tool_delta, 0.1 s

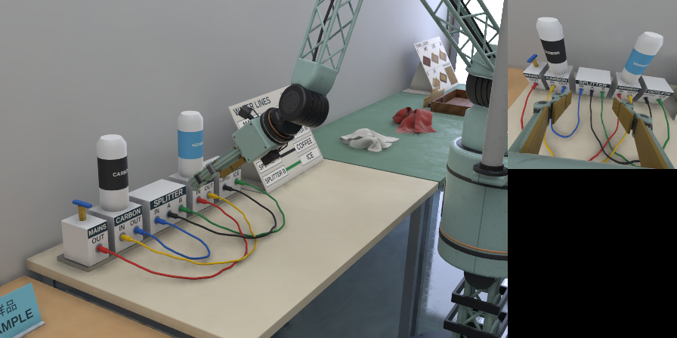R -97 557 1570, -64 65 42, 55 0 83, 105. Camera 748, 1 32 95, 100 -2 0

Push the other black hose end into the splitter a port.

done
